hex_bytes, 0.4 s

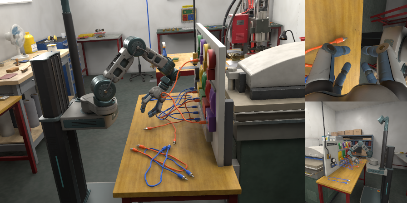R -80 628 1477, -61 77 -18, -63 -33 70, 50, tips 0 -34 158, 35 0 157, 0 34 158, -35 0 158. Base. Camera 1522, -3 36 93, 100 7 0

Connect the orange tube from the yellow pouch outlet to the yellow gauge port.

7B277B82671B8BD5ABAFC800800800800800800800800800800800800800800800
